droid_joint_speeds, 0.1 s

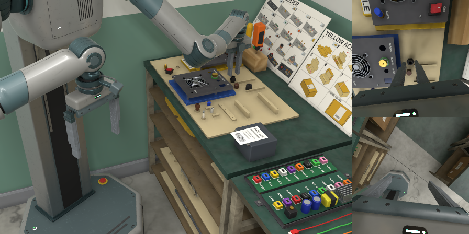R joints 67 49 -68 129 -100 102 -104, 467 -231 300, 0 0 -100, 0 -100 0, 128. L joints 43 14 94 89 -44 -97 -124, 305 712 63, 0 0 -100, 37 93 0, 30. Torso joints 840. Base. Camera 1230 -819 1027, -52 64 -57, 77 64 1

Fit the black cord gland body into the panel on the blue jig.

[0.00, 0.00, 0.00, 0.00, 0.00, 0.00, 0.00, 0.00, -0.04, -0.03, 0.03, -0.05, 0.05, 0.07, 0.04, 0.76, 0.000, 0.000, 0.000, 0.00]
